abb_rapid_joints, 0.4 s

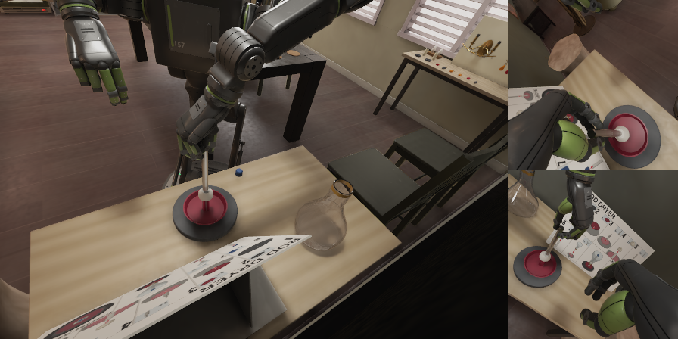R joints 102 40 -81 114 -96 71 -144, 445 -55 1087, 0 -1 -100, 74 67 -1, 19, tips 15 30 124, 24 64 125, 6 64 125, -10 40 66, -21 39 59. L joints 131 35 -137 99 -49 44 160, 481 150 1014, -12 18 -98, -51 83 21, 9, tips 15 -34 125, 24 -57 126, 6 -60 126, -10 -40 66, -21 -39 60. Torso joints 408. Base. Camera 869 276 1379, -70 -1 -71, -15 98 13
T_ROB_R: MoveAbsJ [102.5,40.0,-81.5,114.3,-95.6,71.0,-144.1], vmax, fine, tool0;
T_ROB_R: g_MoveTo 19.4;
T_ROB_R: Set_thumb [15.2,29.7,124.1];
T_ROB_R: Set_index [24.0,64.1,125.2];
T_ROB_R: Set_middle [6.3,64.2,125.3];
T_ROB_R: Set_ring [-9.9,39.9,65.7];
T_ROB_R: Set_little [-21.3,38.9,59.4];
T_ROB_L: MoveAbsJ [131.0,34.8,-137.3,99.3,-49.1,44.0,160.2], vmax, fine, tool0;
T_ROB_L: g_MoveTo 9.5;
T_ROB_L: Set_thumb [15.4,-34.2,124.9];
T_ROB_L: Set_index [23.9,-57.3,125.5];
T_ROB_L: Set_middle [6.3,-60.1,125.7];
T_ROB_L: Set_ring [-9.7,-40.0,65.9];
T_ROB_L: Set_little [-21.4,-39.0,59.8];
Set_torso [407.6];
Set_base [0.0,0.0,0.0];

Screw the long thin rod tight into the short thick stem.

T_ROB_R: g_MoveTo 19.9;
T_ROB_R: Set_thumb [15.4,29.8,124.1];
T_ROB_R: Set_middle [6.2,63.4,125.6];
T_ROB_R: Set_ring [-9.9,39.8,65.7];
T_ROB_R: Set_little [-20.7,38.7,59.2];
T_ROB_L: MoveAbsJ [131.0,35.0,-137.2,99.3,-49.1,44.1,159.9], vmax, fine, tool0;
T_ROB_L: g_MoveTo 0.0;
T_ROB_L: Set_thumb [16.9,-51.9,118.1];
T_ROB_L: Set_index [22.0,-46.4,121.6];
T_ROB_L: Set_middle [5.3,-49.4,120.5];
T_ROB_L: Set_ring [-9.7,-40.0,62.9];
T_ROB_L: Set_little [-20.9,-39.0,56.7];
Set_base [0.1,0.0,0.0];
